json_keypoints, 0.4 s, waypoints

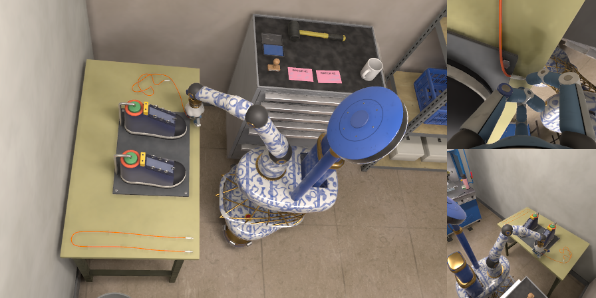R 468 -181 12, -7 1 -100, -99 11 7, 26, tips 0 28 102, 15 9 132, -16 9 132. Base. Camera 627 930 1962, -14 -44 -89, -99 -2 17
{"arm": {"points": [476.1, -182.3, 131.6, 491.1, -184.1, 10.3, 445.2, -178.9, 13.4], "thumb": [0.0, 27.9, 102.4], "index": [15.0, 8.7, 132.4], "middle": [-15.7, 9.1, 132.3]}, "base": [0.0, 0.0, 0.000]}

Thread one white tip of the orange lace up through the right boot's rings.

{"arm": {"points": [477.9, -182.4, 116.6, 493.0, -184.3, -4.6, 447.6, -179.5, -1.7], "thumb": [0.0, 27.9, 100.4], "index": [14.9, 8.7, 132.4], "middle": [-15.9, 9.7, 131.9]}}
